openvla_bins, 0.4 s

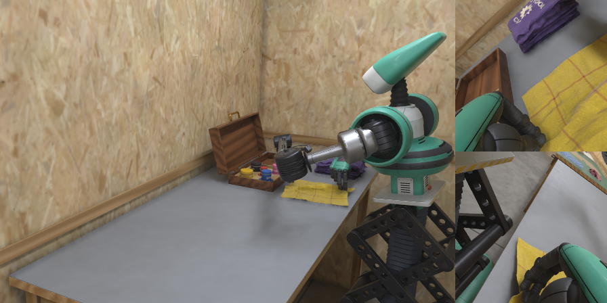R 482 148 1948, 6 97 22, -48 22 -85, 0, tips 14 44 122, 23 55 124, 5 55 123, -10 43 56, -22 42 51. L 270 120 2026, -2 96 28, -39 25 -89, 0, tips 15 -48 124, 25 -47 125, 6 -46 125, -10 -41 57, -22 -41 52. Base. Camera 690, 2 -96 -26

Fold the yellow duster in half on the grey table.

128 123 126 128 128 127 0 128 128 128 128 128 128 128 128 128 128 128 128 128 128 128 128 123 127 128 128 128 0 125 158 142 133 113 135 130 112 136 128 128 133 128 129 132 128 128 128
